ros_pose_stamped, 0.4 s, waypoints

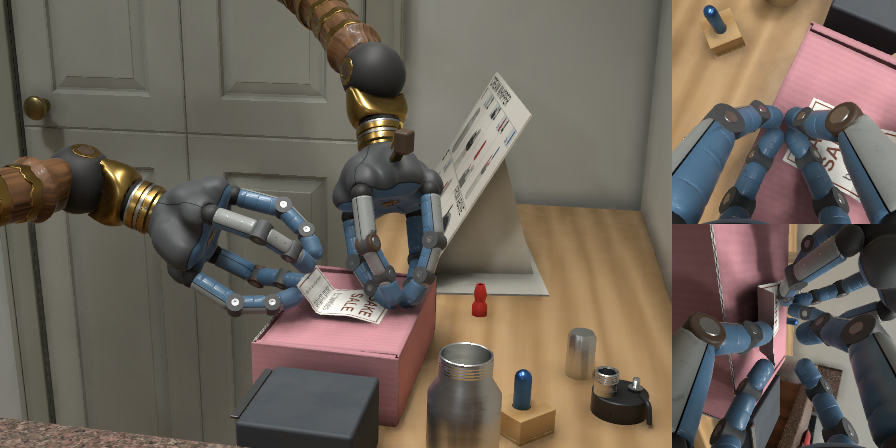R 662 -67 126, 94 3 -35, 27 -70 66, 38, tips 0 -29 179, 29 0 179, 0 29 179, -29 0 179. L 778 -43 102, 23 -54 -81, -43 -80 42, 9, tips 0 15 179, 15 0 179, -1 -14 178, -14 0 178. Base. Camera 934 -1014 494, -22 93 -30, 97 23 0
right_pose: {position: {x: 0.6620, y: -0.0672, z: 0.1263}, orientation: {x: 0.753, y: 0.326, z: 0.532, w: 0.210}}
right_gripper: {position: 0.0384}
right_thumb: {thumb_x: 0.0000, thumb_y: -0.0288, thumb_z: 0.1789}
right_index: {index_x: 0.0290, index_y: 0.0003, index_z: 0.1787}
right_middle: {middle_x: 0.0005, middle_y: 0.0292, middle_z: 0.1791}
right_ring: {ring_x: -0.0293, ring_y: 0.0001, ring_z: 0.1789}
left_pose: {position: {x: 0.7779, y: -0.0427, z: 0.1021}, orientation: {x: 0.934, y: -0.181, z: 0.171, w: 0.255}}
left_gripper: {position: 0.0093}
left_thumb: {thumb_x: 0.0000, thumb_y: 0.0149, thumb_z: 0.1788}
left_index: {index_x: 0.0155, index_y: 0.0002, index_z: 0.1793}
left_middle: {middle_x: -0.0007, middle_y: -0.0140, middle_z: 0.1783}
left_ring: {ring_x: -0.0143, ring_y: -0.0004, ring_z: 0.1785}
base: {forward: 0.0000, left: 0.0000, turn_left: 0.000}

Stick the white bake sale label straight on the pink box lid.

right_pose: {position: {x: 0.6632, y: -0.0674, z: 0.1254}, orientation: {x: 0.753, y: 0.326, z: 0.531, w: 0.210}}
right_gripper: {position: 0.0377}
right_thumb: {thumb_x: 0.0000, thumb_y: -0.0289, thumb_z: 0.1785}
right_index: {index_x: 0.0291, index_y: 0.0003, index_z: 0.1787}
right_middle: {middle_x: 0.0005, middle_y: 0.0295, middle_z: 0.1792}
right_ring: {ring_x: -0.0294, ring_y: 0.0000, ring_z: 0.1789}
left_pose: {position: {x: 0.7798, y: -0.0415, z: 0.1059}, orientation: {x: 0.935, y: -0.183, z: 0.168, w: 0.252}}
left_gripper: {position: 0.0392}
left_thumb: {thumb_x: 0.0000, thumb_y: 0.0147, thumb_z: 0.1787}
left_index: {index_x: 0.0152, index_y: 0.0001, index_z: 0.1792}
left_middle: {middle_x: 0.0013, middle_y: -0.0441, middle_z: 0.1892}
left_ring: {ring_x: -0.0329, ring_y: -0.0117, ring_z: 0.1860}
